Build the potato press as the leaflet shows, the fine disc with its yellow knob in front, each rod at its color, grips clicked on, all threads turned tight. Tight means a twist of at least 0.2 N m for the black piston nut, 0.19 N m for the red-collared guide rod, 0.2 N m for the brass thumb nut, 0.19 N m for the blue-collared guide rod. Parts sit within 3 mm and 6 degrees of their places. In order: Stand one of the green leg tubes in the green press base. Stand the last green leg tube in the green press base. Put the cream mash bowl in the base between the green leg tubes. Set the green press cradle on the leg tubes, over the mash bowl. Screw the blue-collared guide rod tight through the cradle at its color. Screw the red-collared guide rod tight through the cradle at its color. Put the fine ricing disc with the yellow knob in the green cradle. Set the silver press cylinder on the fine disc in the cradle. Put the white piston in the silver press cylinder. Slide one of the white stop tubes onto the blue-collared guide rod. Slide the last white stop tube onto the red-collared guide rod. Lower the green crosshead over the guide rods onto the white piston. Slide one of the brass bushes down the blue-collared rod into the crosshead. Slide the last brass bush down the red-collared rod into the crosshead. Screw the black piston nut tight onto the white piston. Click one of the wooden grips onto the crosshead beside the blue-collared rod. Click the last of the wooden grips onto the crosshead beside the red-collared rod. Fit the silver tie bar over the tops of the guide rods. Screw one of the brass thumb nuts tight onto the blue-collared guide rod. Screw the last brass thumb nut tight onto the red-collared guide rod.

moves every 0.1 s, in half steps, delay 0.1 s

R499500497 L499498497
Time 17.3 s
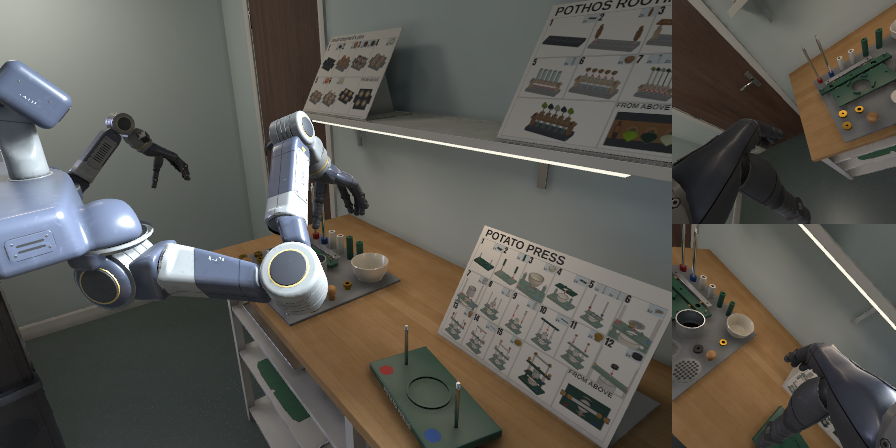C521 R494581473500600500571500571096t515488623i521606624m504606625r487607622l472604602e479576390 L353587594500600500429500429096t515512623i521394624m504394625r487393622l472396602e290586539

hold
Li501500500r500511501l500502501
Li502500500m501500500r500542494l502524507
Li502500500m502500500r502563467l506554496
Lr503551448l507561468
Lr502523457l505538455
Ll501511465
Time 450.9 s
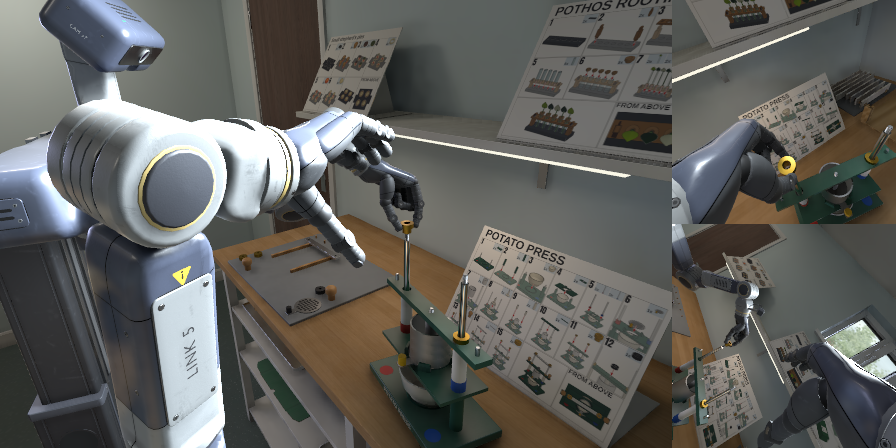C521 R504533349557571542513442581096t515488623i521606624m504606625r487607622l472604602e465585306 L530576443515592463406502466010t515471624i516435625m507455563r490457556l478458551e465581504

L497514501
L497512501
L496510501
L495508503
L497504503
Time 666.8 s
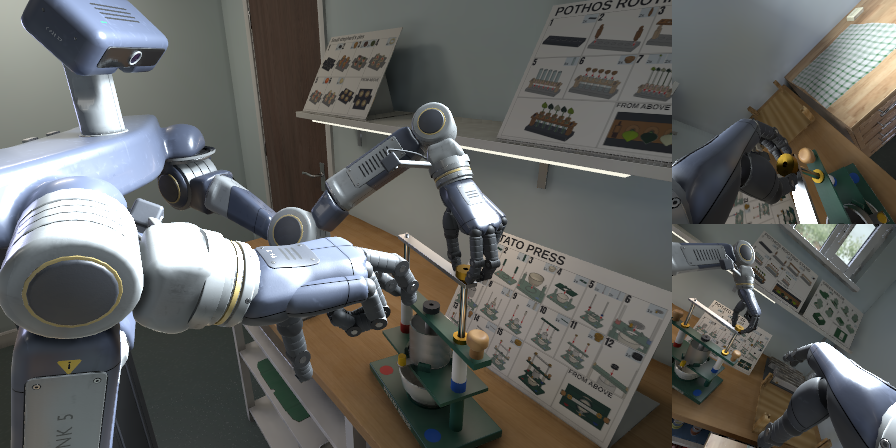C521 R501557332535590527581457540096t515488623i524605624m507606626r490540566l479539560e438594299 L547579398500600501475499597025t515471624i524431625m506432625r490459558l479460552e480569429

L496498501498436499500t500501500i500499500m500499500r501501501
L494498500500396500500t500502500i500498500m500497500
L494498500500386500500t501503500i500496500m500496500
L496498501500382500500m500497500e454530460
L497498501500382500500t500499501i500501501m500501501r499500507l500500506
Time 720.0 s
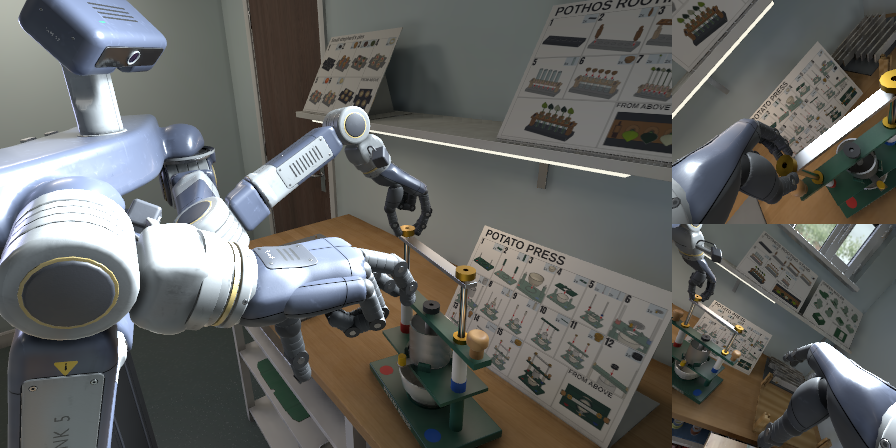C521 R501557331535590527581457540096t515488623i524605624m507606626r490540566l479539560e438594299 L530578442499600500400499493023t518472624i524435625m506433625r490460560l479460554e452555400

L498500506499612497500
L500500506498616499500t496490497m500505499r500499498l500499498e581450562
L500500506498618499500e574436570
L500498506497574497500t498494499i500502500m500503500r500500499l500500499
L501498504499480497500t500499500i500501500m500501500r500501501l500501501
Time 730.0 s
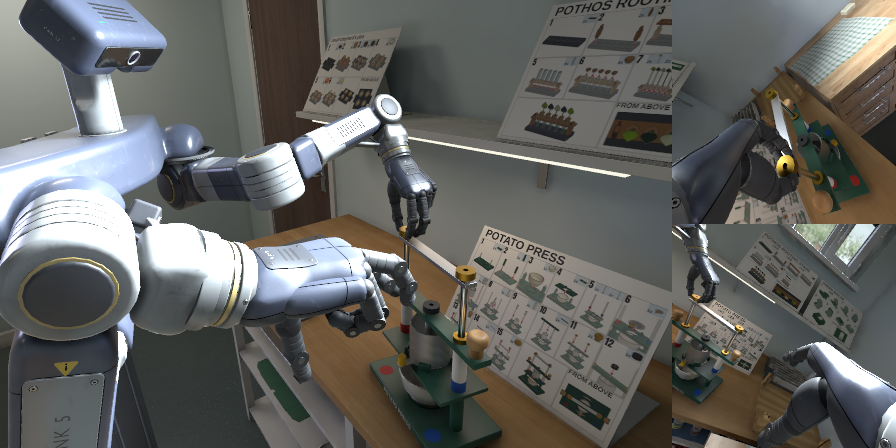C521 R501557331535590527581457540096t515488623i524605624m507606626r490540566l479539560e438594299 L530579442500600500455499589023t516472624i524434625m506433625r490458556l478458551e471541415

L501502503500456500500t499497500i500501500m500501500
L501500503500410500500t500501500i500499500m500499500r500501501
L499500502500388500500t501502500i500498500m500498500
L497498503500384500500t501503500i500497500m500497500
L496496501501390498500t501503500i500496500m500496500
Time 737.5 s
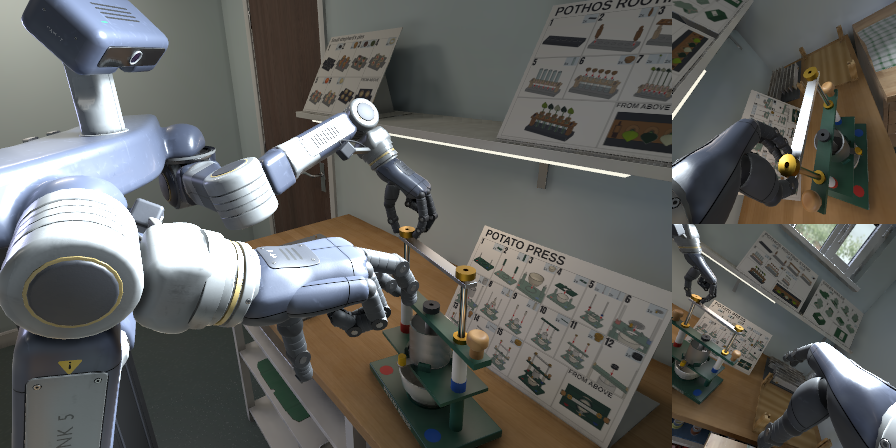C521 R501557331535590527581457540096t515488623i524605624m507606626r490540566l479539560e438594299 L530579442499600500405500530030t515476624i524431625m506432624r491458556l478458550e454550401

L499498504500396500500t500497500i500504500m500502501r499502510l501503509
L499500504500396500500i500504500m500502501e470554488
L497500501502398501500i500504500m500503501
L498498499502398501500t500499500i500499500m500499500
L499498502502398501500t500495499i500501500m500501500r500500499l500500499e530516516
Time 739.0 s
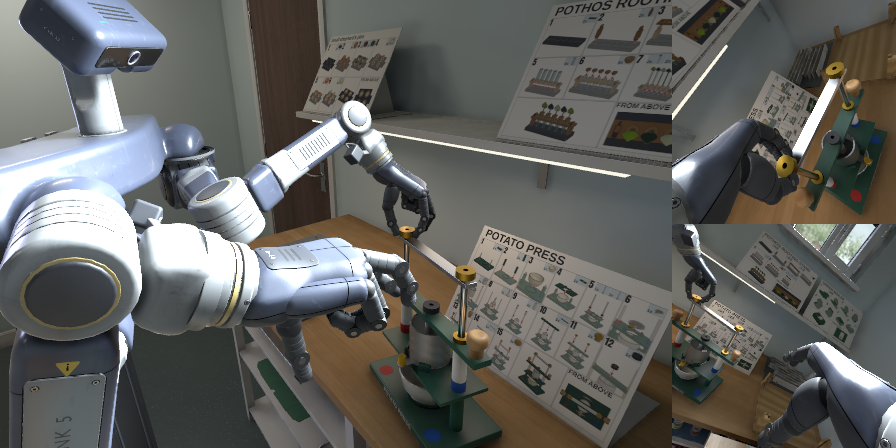C521 R501557331535590527581457540096t515488623i524605624m507606626r490540566l479539560e438594299 L530579442499600500410499543023t517472624i524435625m506433624r490459558l478460553e461547406

L500500506498606499500t497492498m500503499l500499499e565450565
L501498504499530497500t499497500i500501500m500501500r500499500
L501498503498438499500t500501500i501500500m500499500r500501501l500501501
L497498501500392500500t500502500i500499500m500498500e434548438
L496498501500384500500t500503500i500497500m500497500
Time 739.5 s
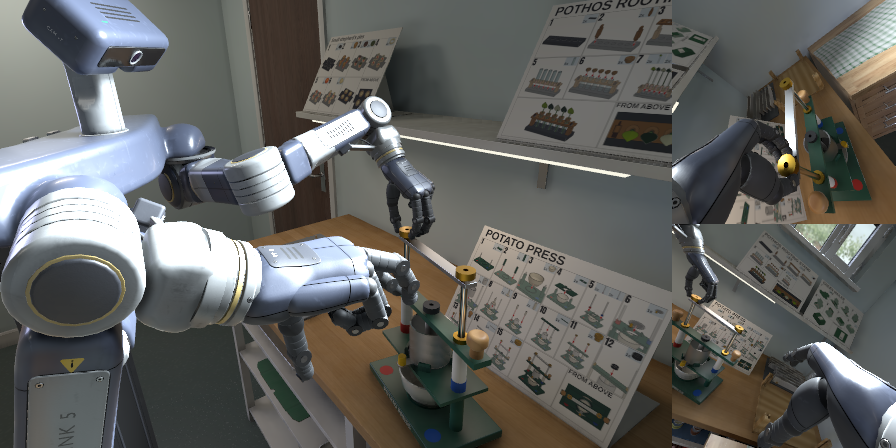C521 R501557332534590527581457540096t515488623i524605624m507606626r490540566l479539560e438594299 L531579443499600500420499560026t516474624i525433625m506432625r490459558l478459552e460546405

L496498501500390500500t500503500i499497500m500496500
L497498501500396500500t498500500i499500500m500499501r500500502l501500502
L499500502502400501500t499498500i499500500m500500501r500500508l501501507e458554480
L499500502502400501500t499493499i500502500m500503500r500500506l501501506
L497498501500398500500t500497500i500503500m500504500r500500505l500501505
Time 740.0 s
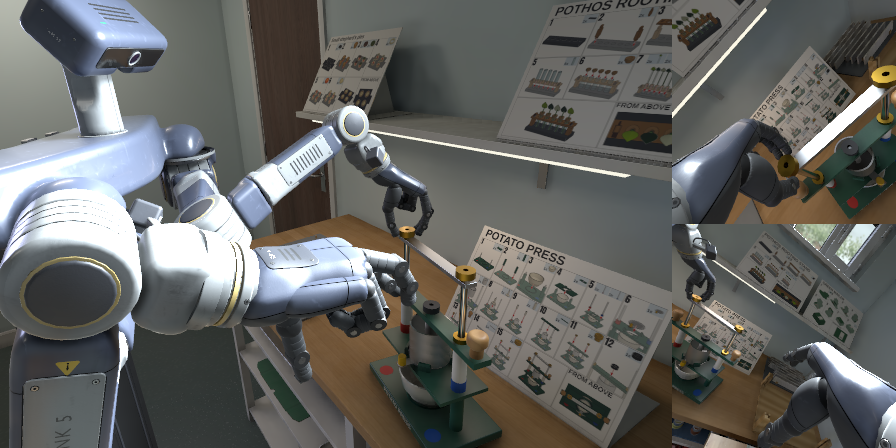C521 R501557331535590527581457540096t515488623i524605624m507606626r490540566l479539560e438594299 L530579442499600499407499463030t515475624i523431625m506430625r490460563l479461557e447561398

L498498499500394500500t500497499i500501500m500501499e523526514
L499500502500418500500t501493499i500502500m500502499r500500499l500500499
L499502504500500500500t501490498i499503499m500504498r500500497l501500497e500498500
L497502503499576502500t501491498e473482485
L494502504500602500500t501490498i500504499m500505499r500500497l501499497
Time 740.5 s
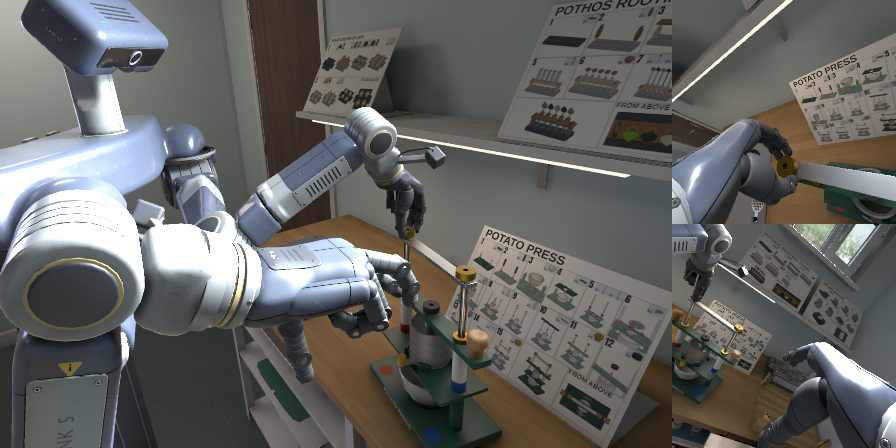C521 R501558331534590527581457540096t515488623i524605624m507606626r490540566l479539560e438594299 L531579442500600499439500420025t514473624i524434625m506432624r490460564l479461558e449565399

L496502507501602498500t499491498r500500497
L498502508500602500500t498492498l501499498e528464511
L500502506500602500500t497492498i499504499r500500497l500500498e546454521
L500502506498604499500l500500498
L500502506498612499500
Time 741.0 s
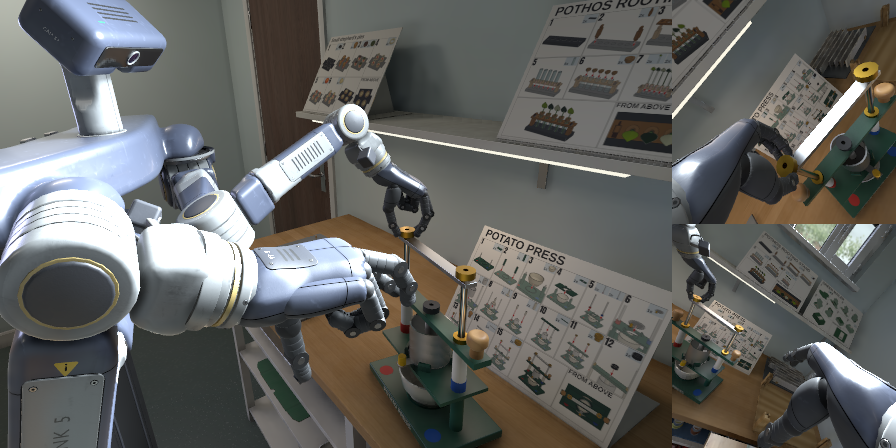C521 R501557331535590527581457540096t515488623i524605624m507606626r490540566l479539560e438594299 L530579442499600500401499514023t517472624i524435625m506433625r490460559l479460554e455552402

L500502506498616499500i500502500r500499498l500499498e579450562
L500502506498618499500e572440570
L503500505498564499500t498495499i500501500m500502500l500500499
L501500504498470499500t500501500i499500500m500501500r500501501l500501501
L499500502500406500500t499502500i499499500m500498500
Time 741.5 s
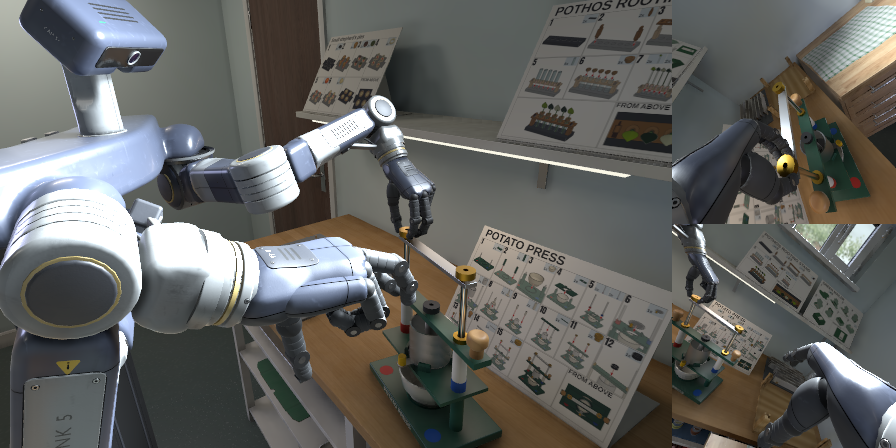C521 R501557332535590527581457540096t515488623i524605624m507606626r490540566l479539560e438594299 L530579443499600500440499580024t517472624i524433625m506433625r490459557l479460552e466543411

L496498501500386500500t500502500i499498500m500497500e428562436
L496496501501388498500t500503500i500497500m500496500
L497498501501394498500e433556459
L499498502500398500500t498500500i501500500m500501500r499500508l501501507
L499498502500398500500t499495500i500503500r499500507l501501506
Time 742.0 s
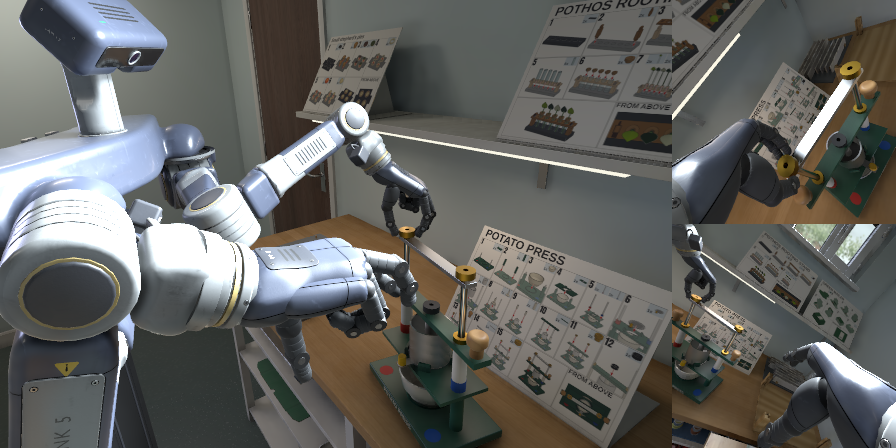C521 R501557331535590527581457540096t515488623i524605624m507606626r490540566l479539560e438594299 L530579442499600499401499489032t516477624i523430625m506429625r491460559l478460553e448558398

L500500500502398501500t499498500i500502500r500499506l500500505
L498500499500396500500t500499500
L499500502500398500500t501495499i500501500m500502500r500500499l500499500
L499502504500466500500t501489498i499504499m500505499r500500497l501500497e510498503
L497502503500554500500t501489498i499505499l501500497
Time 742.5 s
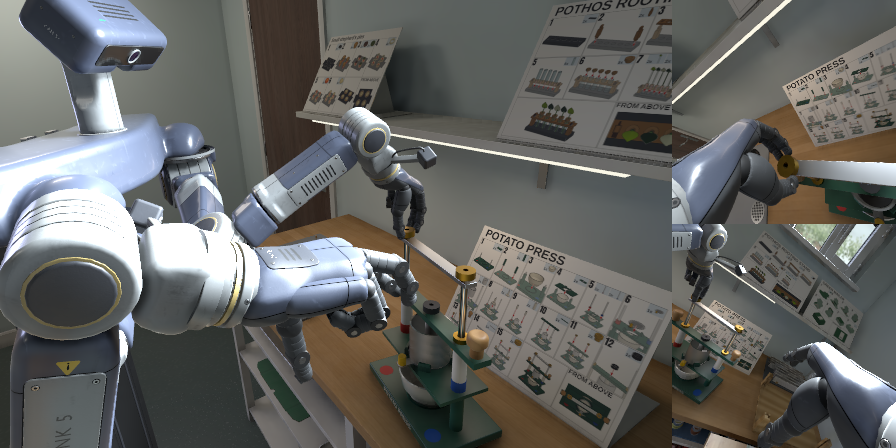C521 R501557331535590527581457540096t515488623i524605624m507606626r490540566l479539560e438594299 L531579442500600499445500417027t515474624i524432625m506431625r490460566l479461559e450566400

L495500503499596502500i500504499m500504499r500500497
L494500506500602500500t499490497i500504499m500505498r500500497l501500498
L496500507498602499500l500500498
L498500506500602500500t497491498i499505499m500506498r500500497l500500498
L500500506501604498500l500500498
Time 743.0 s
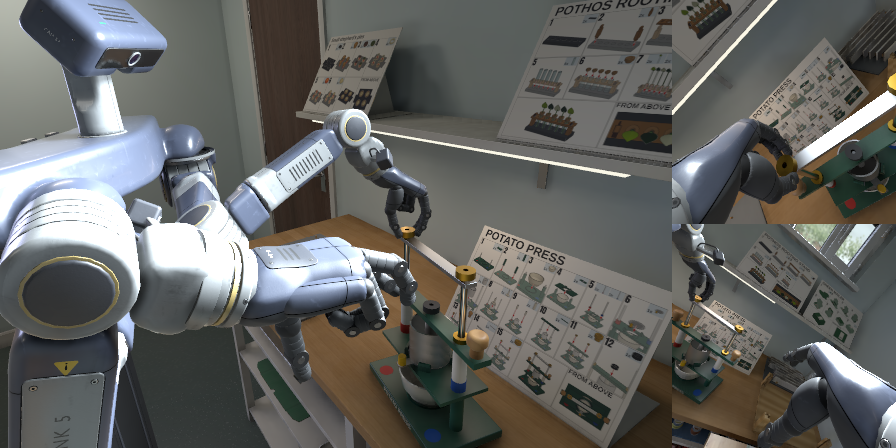C521 R501557331535590527581457540096t515488623i524605624m507606626r490540566l479539560e438594299 L530579442499600499401499487023t517471624i524434625m506432625r490460561l479461555e450556399

L500500506499610497500r500499497l500499498
L500500506498614499500
L500500506498616499500e575440567
L500500506498606499500t496490497i500503499m500504499r499499499l500499499e560434566
L501498504496564499500t495491497m500503499
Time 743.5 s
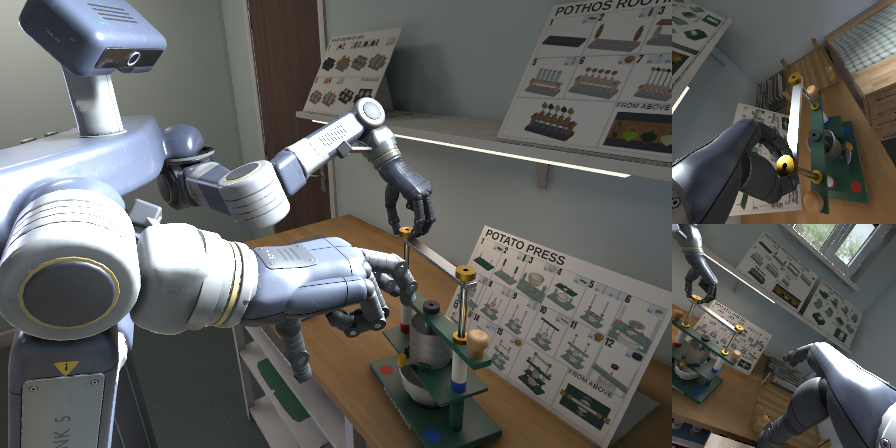C521 R501557331535590527581457540096t515488623i524605624m507606626r490540566l479539560e438594299 L530579442499600501432499573023t518472624i523435625m506433625r490459557l479460553e466545410

L501498504498522499500t494492498r500499499l500499499
Lr500499499l500499499
Lt493490497i499505499m500504499
Lt495493498i500503499m500503499
Lt499498500i500501500m500501500
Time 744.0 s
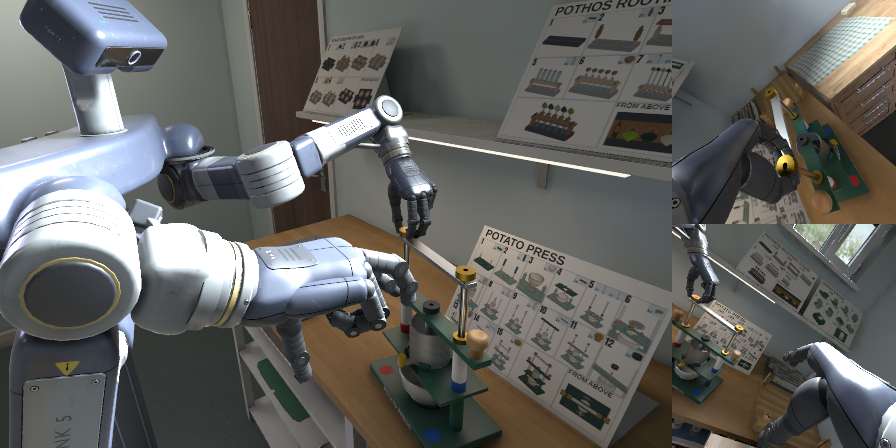C521 R501557331535590527581457540096t515488623i524605624m507606626r490540566l479539560e438594299 L530579442499600500454499589023t518472624i524434625m506433625r490458556l478458551e470540415

Lt500501500i500499500m500499500r500501500l500501501
Lt500502500i500497500m500497500
Lt500503500i500496500m500496500
Lt500504500i500496500m500496500
Li500498500
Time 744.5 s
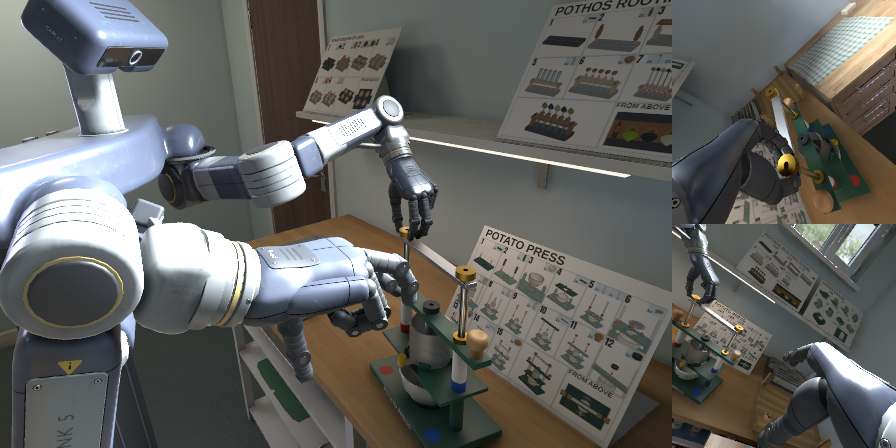C521 R501557331535590527581457540096t515488623i524605624m507606626r490540566l479539560e438594299 L531579443499600500455499589031t519476625i524430625m506429625r490459556l478459552e471540416

Lt499503500i500499500r500501502l501500502
Lt498502500i500499500m500499500r500501504
Lt497501500r500499505l501502505
L497498501498492499500r500500506
L497498501500458500500l500500503
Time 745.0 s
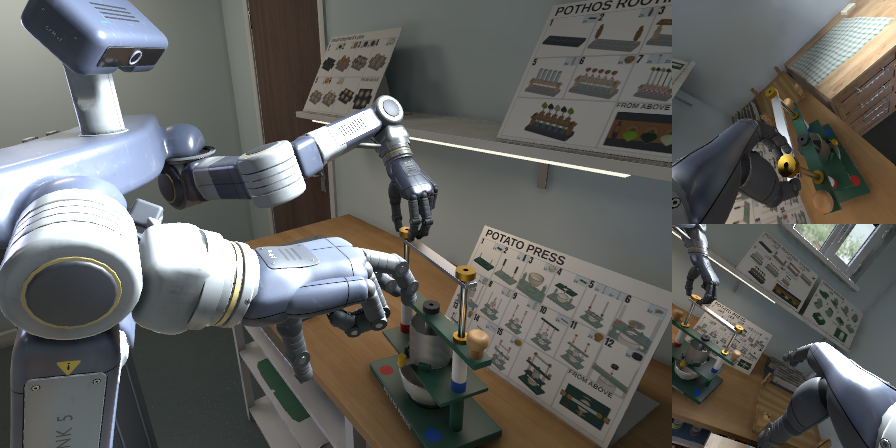C521 R501557331535590527581457540096t515488623i524605624m507606626r490540566l479539560e438594299 L531579443499600500453500588036t516479625i524428625m506428625r490459562l479461556e470540415

L497496503500424500500r500501503l500500502
L494496500501412498500r500500502l500500502
L494498500501410498500
L497498501500410500500r500500501
L499498502500418500500t499494500i500504501m500504501
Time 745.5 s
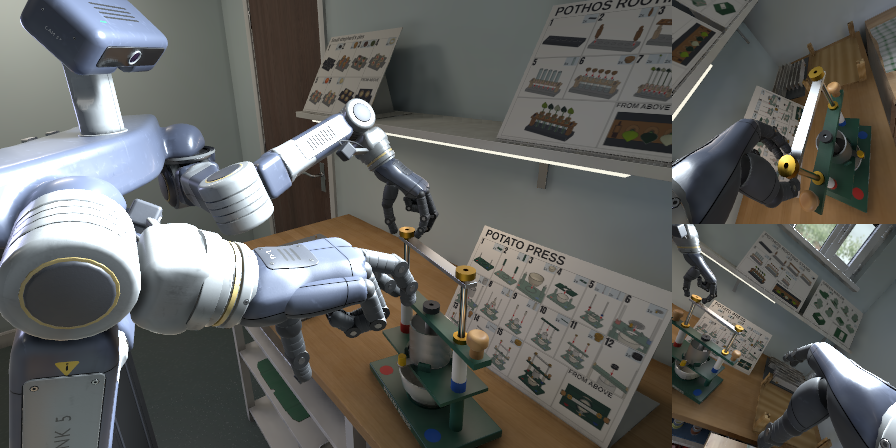C521 R501557331535590527581457540096t515488623i524605624m507606626r490540566l479539560e438594299 L530579442500600499404500527036t516479625i524428625m506428625r490460566l478461559e455549402

L499500502500452500500
L499500504500484500500i500505500m500505500
Li500507500m500506500
Lt500500499i500507500m500506500
Lt500498499i500501499m500501499
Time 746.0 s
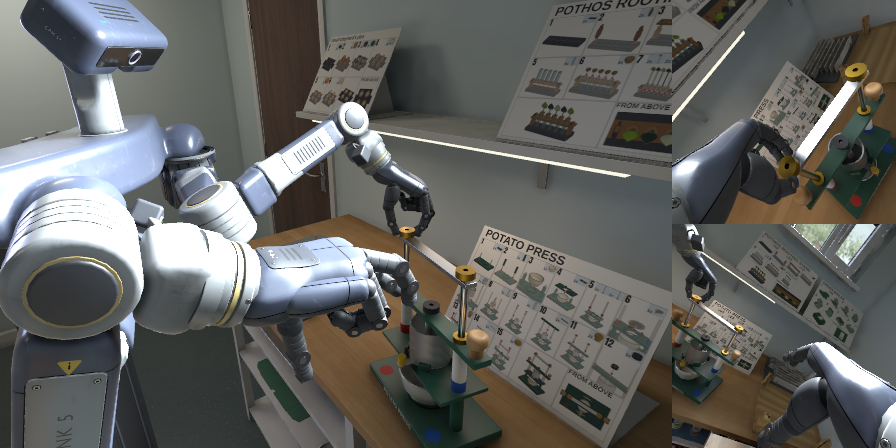C521 R501557331535590527581457540096t515488623i524605624m507606626r490540566l479539560e438594299 L531579442500600499400500505026t515475625i524434626m506434626r490460566l478461559e451553399

Lt501481495i498507497m500507496r500500499l501500499
Lt503466488i497514494m500513493r500500497l501500497
Lt504459482i497519493m499518492
L497502503r500500497
L499504504500506500500i497520493m499519492r500500497l501500498
L499504504500526500500l501499498
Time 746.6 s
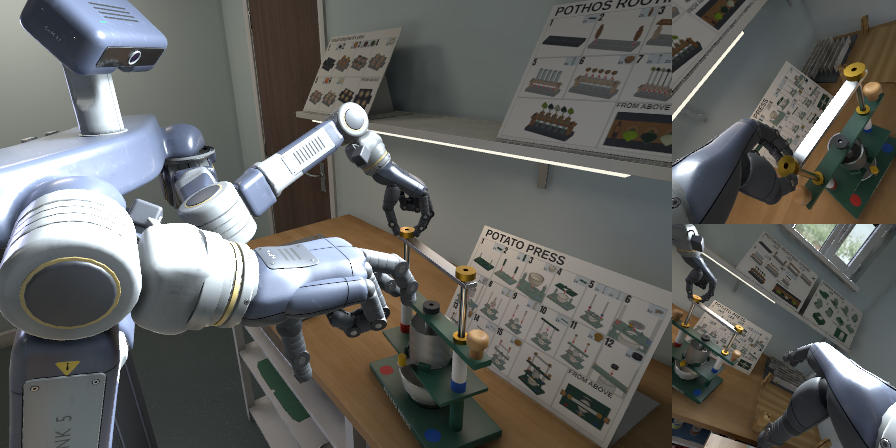C521 R501557331535590527581457540096t515488623i524605624m507606626r490540566l479539560e438594299 L530579442500600499400500506022t515471624i524435625m505434625r490460562l479461556e451553399

L499504504500544500500r500500497l500499498
L499504504500554500500r500500497l500500498
L499504504500556500500
L499504502500556500500t498463483i498521492r500499498l500499498e539476530
L497504501500552500500
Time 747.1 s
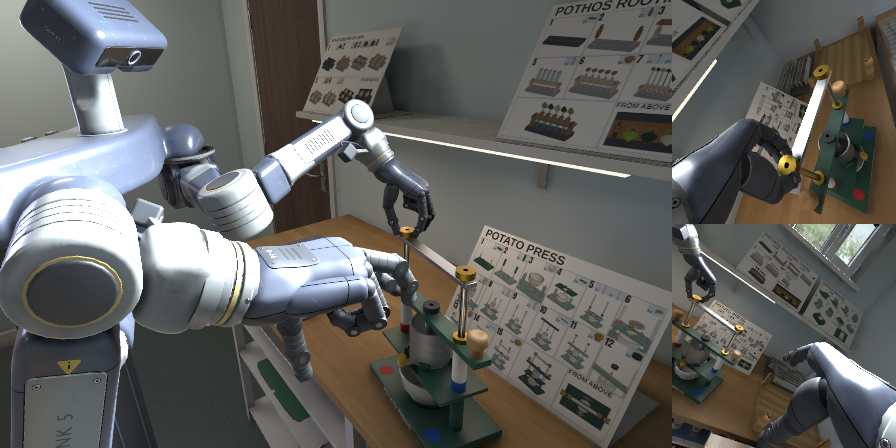C521 R501557332535590527581457540096t515488623i524605624m507606626r490540566l479539560e438594299 L531579443500600500412500547020t522471624i523435625m504437624r491460558l479460553e461547406

L497504501500532500500t494463483m501515493r499499498
hold
Lt492463483r499499499l500499499
hold
Lt494473489i497515495m500511495
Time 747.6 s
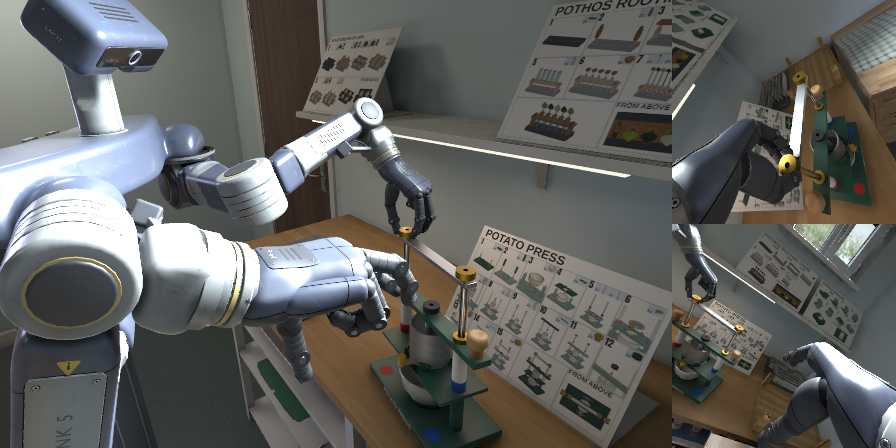C521 R501557331535590527581457540096t515488623i524605624m507606626r490540566l479539560e438594299 L531579443500600500422500562020t523471624i524435625m505437624r490458556l478458551e463546408

Lt497492498i499504499m500503499l500501500
Lt500501500i500499500m500499500r500501500l500501501
Lt500502500i501498500m500498500
L496502501t500503500i500497500m500497500
Lt499504500i500496500m500496500r500500501
Lt495507500i499495500m501492500r500500503l501502503
Lt494505501m501494501r500501503
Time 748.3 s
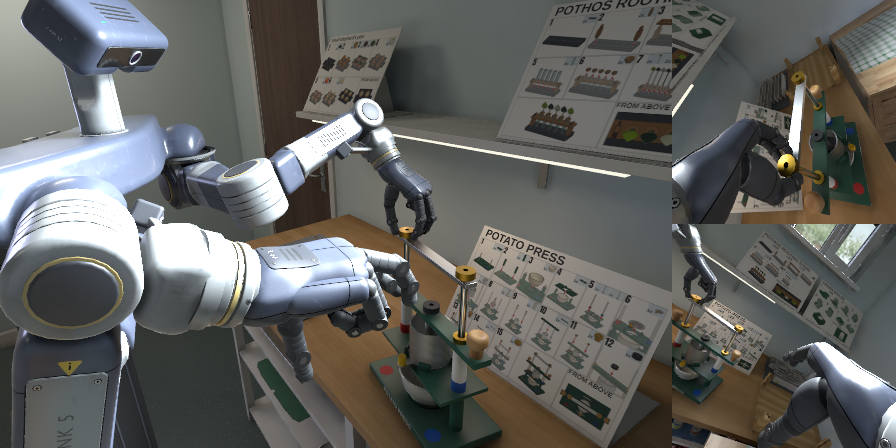C521 R501557331535590527581457540096t515488623i524605624m507606626r490540566l479539560e438594299 L531579443500600500422500563028t523475624i525431626m505433625r490459557l478459552e463546408

Lt494502501r500501506l501501505
Lt496500500m501499500r500500505
Lm501500500r500500504l500500503
Ll500500502
Lr500500502l500500502
